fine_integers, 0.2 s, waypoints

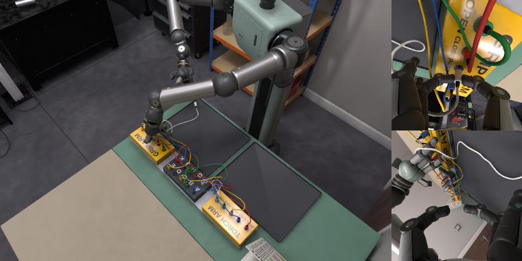R 493 6 173, 38 78 -50, -69 -12 -71, 23, tips 0 -21 128, 23 102 129, 0 20 130, -23 100 132. L 718 89 72, 8 -22 -97, 87 50 -4, 8, tips 0 16 129, 23 -78 145, 0 -10 131, -23 -77 145. Base. Camera 914 938 1271, -27 -52 -81, -88 47 -1
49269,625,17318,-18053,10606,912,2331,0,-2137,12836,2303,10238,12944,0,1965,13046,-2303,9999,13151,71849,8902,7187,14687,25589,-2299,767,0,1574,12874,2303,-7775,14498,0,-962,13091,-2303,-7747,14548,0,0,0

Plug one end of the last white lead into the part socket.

49298,605,17291,-18063,10614,912,2341,0,-2181,12920,2303,10238,12961,0,1994,13080,-2303,10333,12825,71860,8884,6759,14681,25590,-2290,0,0,-312,11569,2303,-7739,14514,0,1942,10766,-2303,-7745,14552,5,-3,3
